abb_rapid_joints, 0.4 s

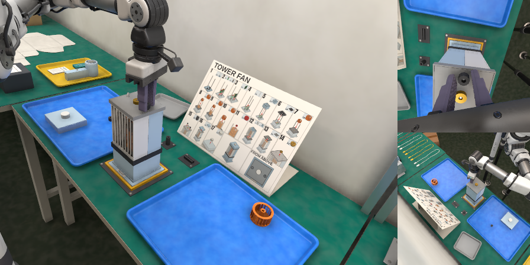R joints -43 96 80 138 79 93 -14, 527 -142 253, 2 0 -100, -99 -14 -2, 25. Torso joints 682. Base. Camera 36 -550 607, 74 38 -56, 52 -84 13
MoveAbsJ [-43.1,95.8,79.9,138.0,79.4,92.6,-13.8], vmax, fine, tool0;
g_MoveTo 25.3;
Set_torso [681.5];
Set_base [0.0,0.0,0.0];

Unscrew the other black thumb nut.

MoveAbsJ [-42.5,91.8,78.3,137.9,80.7,96.3,34.6], vmax, fine, tool0;
Set_base [-0.1,0.1,0.0];
